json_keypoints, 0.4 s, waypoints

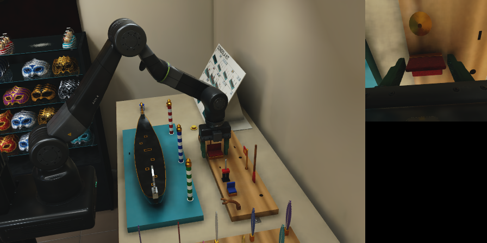R 629 58 36, 0 0 -100, 100 -1 0, 76. Base. Camera 353 -1007 805, 13 86 -50, 98 -18 -5
{"arm": {"points": [629.4, 58.5, 156.1, 581.2, 58.5, 36.3, 676.9, 58.0, 36.0]}, "base": [0.0, 0.0, 0.000]}

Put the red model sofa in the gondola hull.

{"arm": {"points": [628.0, 58.0, 156.4, 608.9, 58.1, 36.3, 648.0, 57.9, 36.5]}}
